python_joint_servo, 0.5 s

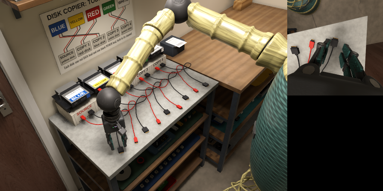R joints 106 19 65 101 -78 -68 -50, 696 71 53, 0 2 -100, 80 60 1, 39. Torso joints 580. Camera 310 626 861, 31 -69 -65, -93 -35 -7
arm.servo_j([1.850, 0.337, 1.142, 1.771, -1.362, -1.185, -0.880])
arm.gripper.move(0.039)
torso.move(0.580)

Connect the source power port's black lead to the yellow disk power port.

arm.servo_j([1.848, 0.335, 1.139, 1.770, -1.364, -1.180, -0.877])
